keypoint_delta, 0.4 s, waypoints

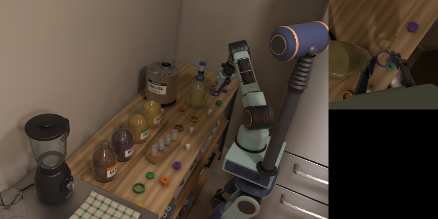R 446 1128 1918, -16 92 36, 91 0 41, 56. Base. Camera 1219, 5 56 82, 100 -9 0

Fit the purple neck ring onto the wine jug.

R463452374499502475477503496 B500500500
